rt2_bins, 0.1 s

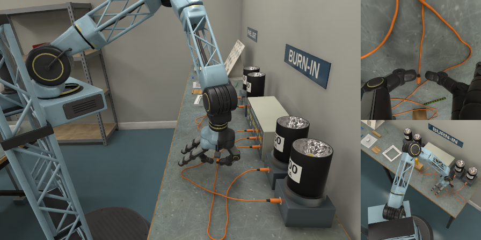R 386 -469 32, 13 18 -97, -59 80 7, 18, tips 0 -21 158, 30 125 157, 0 19 160, -30 124 157. Base. Camera -148 -926 547, 58 69 -43, 74 -67 -8

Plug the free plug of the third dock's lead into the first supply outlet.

0 129 129 126 128 128 128 226 128 128 128 128 128 128 128 128 128 128 128 128 128 128 128
